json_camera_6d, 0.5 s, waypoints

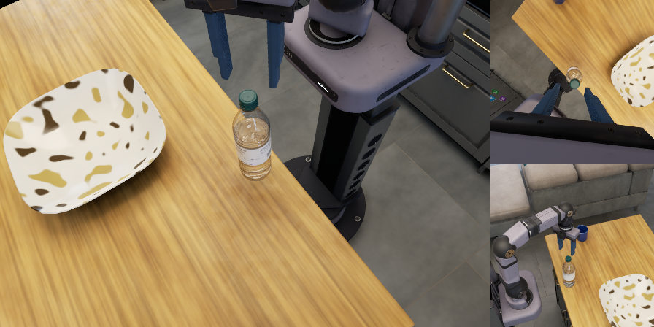R 7 -134 523, 8 47 88, -95 -22 20, 62. Camera 706, -8 -47 -88
{"arm": {"position": [0.007, -0.134, 0.523], "rotation": [-0.289, 0.855, -0.430, -0.954, -0.219, 0.204], "gripper": 0.062}}

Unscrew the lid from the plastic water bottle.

{"arm": {"position": [0.003, -0.134, 0.528], "rotation": [-0.351, 0.838, -0.418, -0.933, -0.278, 0.227], "gripper": 0.059}}
